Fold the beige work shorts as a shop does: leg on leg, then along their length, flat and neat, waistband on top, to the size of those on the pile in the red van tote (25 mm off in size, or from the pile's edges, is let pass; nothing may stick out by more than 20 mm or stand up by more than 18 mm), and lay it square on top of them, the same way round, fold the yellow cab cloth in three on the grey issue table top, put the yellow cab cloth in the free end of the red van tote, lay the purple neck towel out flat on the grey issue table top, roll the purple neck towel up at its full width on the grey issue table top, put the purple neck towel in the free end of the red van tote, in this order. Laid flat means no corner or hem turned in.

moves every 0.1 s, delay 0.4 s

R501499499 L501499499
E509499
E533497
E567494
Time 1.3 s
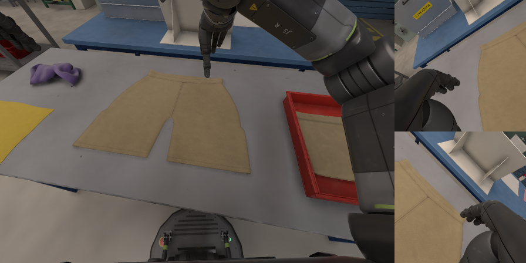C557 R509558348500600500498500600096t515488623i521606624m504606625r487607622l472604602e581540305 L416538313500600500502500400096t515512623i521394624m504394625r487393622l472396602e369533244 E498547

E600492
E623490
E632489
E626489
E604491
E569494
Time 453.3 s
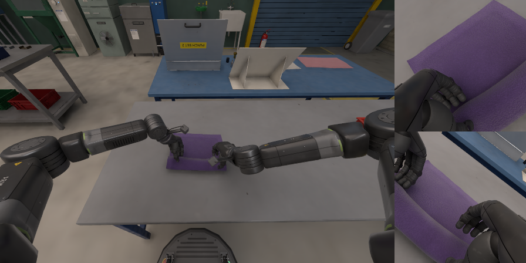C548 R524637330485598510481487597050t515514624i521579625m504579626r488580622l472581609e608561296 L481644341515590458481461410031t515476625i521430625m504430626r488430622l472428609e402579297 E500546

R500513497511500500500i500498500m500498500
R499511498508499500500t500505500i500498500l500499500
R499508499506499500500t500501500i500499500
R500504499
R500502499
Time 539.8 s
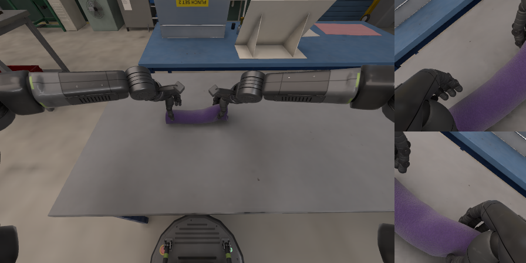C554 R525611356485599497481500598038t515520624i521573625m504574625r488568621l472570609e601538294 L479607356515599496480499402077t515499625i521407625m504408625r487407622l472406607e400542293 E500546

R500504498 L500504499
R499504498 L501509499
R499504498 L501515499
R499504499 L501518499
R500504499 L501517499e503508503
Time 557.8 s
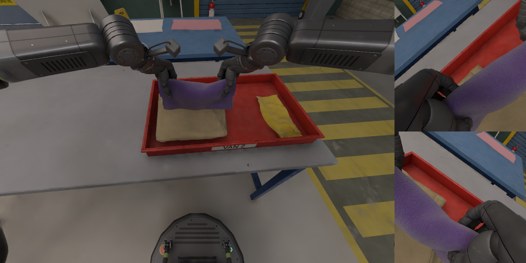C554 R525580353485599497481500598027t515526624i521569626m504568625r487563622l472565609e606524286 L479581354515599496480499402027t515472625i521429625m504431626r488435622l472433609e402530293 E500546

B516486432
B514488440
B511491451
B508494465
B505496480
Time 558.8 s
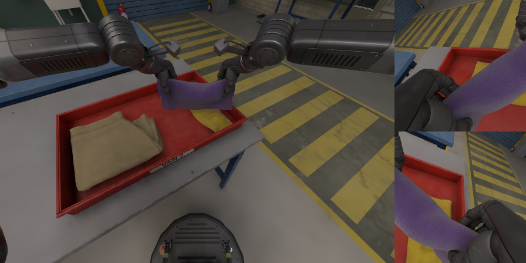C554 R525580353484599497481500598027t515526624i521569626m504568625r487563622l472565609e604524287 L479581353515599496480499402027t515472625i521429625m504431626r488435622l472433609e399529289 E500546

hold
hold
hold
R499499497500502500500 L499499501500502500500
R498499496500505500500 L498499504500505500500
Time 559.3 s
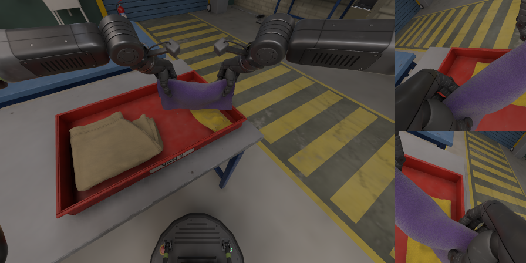C554 R525580353485599497481500598027t515526624i521569626m504568625r487563622l472565609e604524287 L479581353515599496480499402027t515472625i521429625m504431626r488435622l472433609e399529289 E500546

R497499493500508500500 L497499508501508500500
R496499492500511500500 L497499509501511499500
R495499491500512500500 L497500510501512499500m500501500
R494500491500512500500 L497499511500512499500
R493500491500512500500 L497500511500512500500l501501500
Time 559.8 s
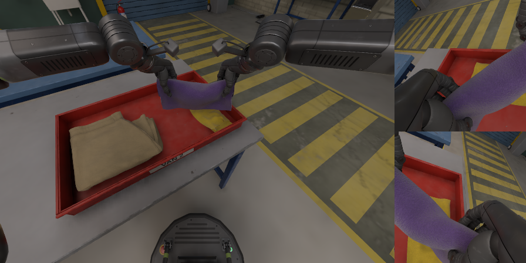C554 R525580352485599498487500599027t515526624i521569626m504568625r487563622l472565609e603523287 L479581355514599496475499403027t515472625i521429625m504431626r488435622l472433609e399530289 E500546

R493500491500512500500 L498500511500512500500r500501499
R493501491500512500500 L499501510501512500500
R493501491500512499500 L499501510501512500500
R492502491500512499500e483490505 L500502510501513500500
R492501491500513500500 L500502510500513500500
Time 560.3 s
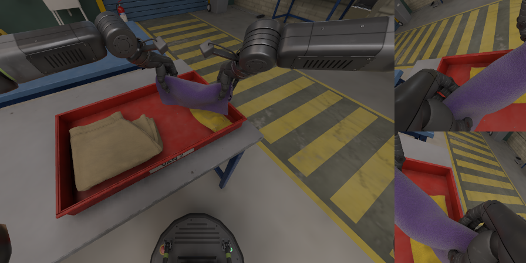C554 R522581348484599501507500600027t515526624i521569626m504568625r487563622l472565609e599520289 L477581360514599493456500410027t515472625i521429625m504432626r488436622l473434609e399535291 E500546

R492502492500513500500 L500502510500512500500
R492503492500512500500 L500502510500512500500
R491503492500512500500 L502502510500512500500
R490503492500512500500 L502503509500512500500
R490503493500512500500 L502503509501512500500
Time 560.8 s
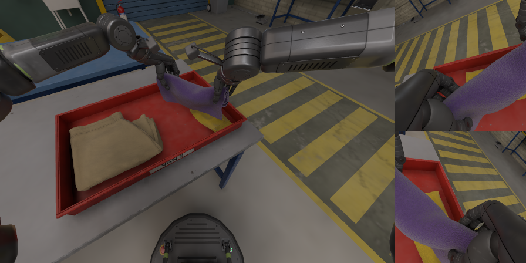C554 R518582345485599504528500596027t515526624i521569626m504568625r487563622l472565609e591516291 L477583366513599490438500421027t515472625i521429625m504432626r488436621l473434609e403540294 E500546

R490503493500512500500 L501503509501512500500
R490504493500512500500 L502504509500512500500
R489504493500512500500 L503504508500512500500
R489505493500512500500 L504505508500513501500
R489505494500512500500 L504504508500513501500
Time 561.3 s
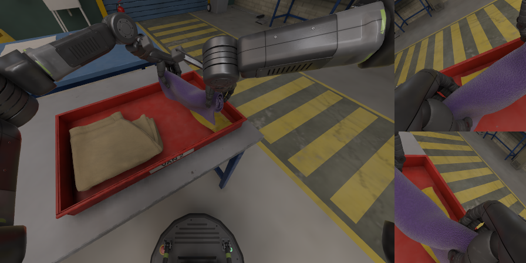C554 R513584342486599507547500588027t515526624i521569626m504568625r487563622l472565609e582515295 L477585371510599489424501435026t515472625i521429625m504432626r488436621l473434609e409545299 E500546

R488505494500512500500e474500505 L504504508500512500500
R487505494500512500500 L504504508500512500500
R486504494500513500500 L505505507501512500500
R488506495500512500500 L505506506501512501500
R492509497500509500500 L503509503500509501500
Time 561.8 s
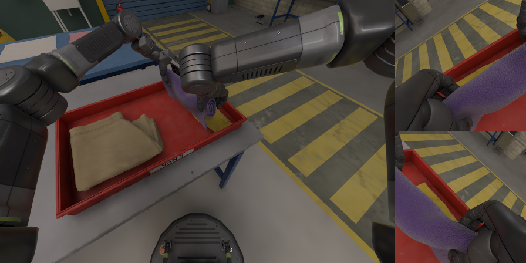C554 R508587339488599510563500577027t515526624i521568626m504568625r487563622l472565609e571516298 L479587375507599486412500453026t515472625i521429625m504432626r488436621l473434609e420548303 E500546

R497514498500505500500 L502513500500505500500
R500520499 L501520499500502500500
R501524499 L500524499
R501523499 L501523499e503509500
R501519499 L501518499
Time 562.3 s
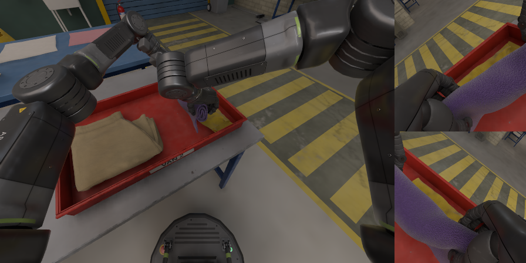C554 R503591338490599512576500566027t515526624i521568626m504568625r487563622l472565609e561518300 L480592378505599485405500468026t515472625i521429625m504432626r488436621l473434609e432550307 E500546

R501510499 L500509498
L500503498
hold
R501499499
hold
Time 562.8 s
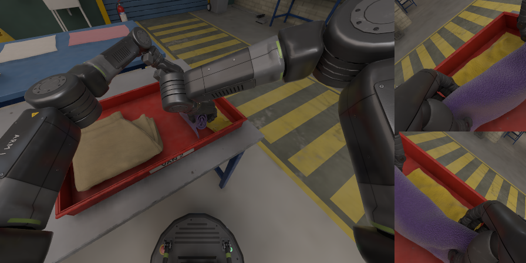C554 R503601338490599511576500565027t515526624i521568626m504568625r487563622l472565609e560523302 L480601378505599485405500468026t515471625i521429625m504432626r488436621l473434609e432554306 E500546

hold
hold
L501499498
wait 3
R500501499 L500501498
R500504498e496500500 L500503497
R499508498 L499507497
R498509497 L498509497
R496510496 L496510496
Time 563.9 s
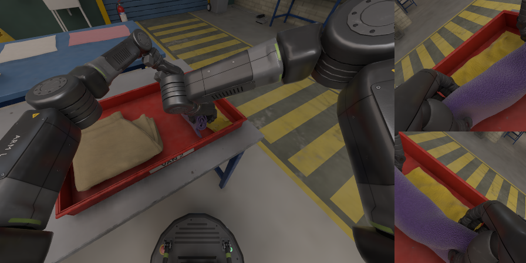C554 R503601338490599512576500565027t515526624i521568626m504568625r487563622l472565609e560523302 L480602378505599485405500468026t515471625i521429625m504432626r488436621l473434609e432554306 E500546

R495509496 L495508495
R493508495 L493507494
R492507494 L492506493
R491506493 L491506493
R490506493 L491506493
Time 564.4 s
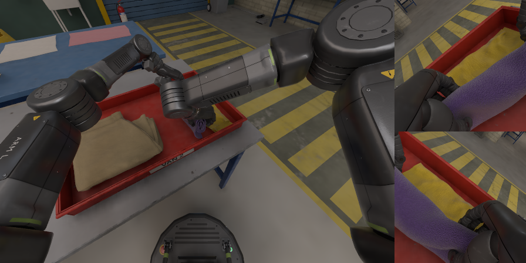C554 R502605337490599511576500565027t515526624i521568626m504568625r487563622l472565609e557525303 L479606377505599485405500468026t515471625i521429625m504432626r488436621l473434609e429557306 E500546

R491505493 L491506493
R491505494e493512503 L491505493
R491505494e493513503 L491505493
R491506494e495517504 L491505493
R491505493e493515503 L491504493
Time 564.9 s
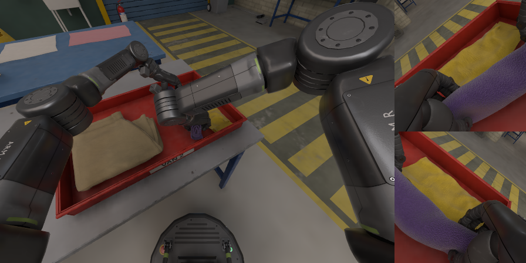C554 R497609335490599512576500565027t515526624i521568626m504568625r487563622l472565609e553528304 L475610375505599485405500468026t515471625i521429625m504432626r488436621l473434609e423559304 E500546

R492505493e494515503 L491504493
R493503494e495512502 L493503495
R495502496e497512502 L494503495
R497501497e498507501
Re499506501
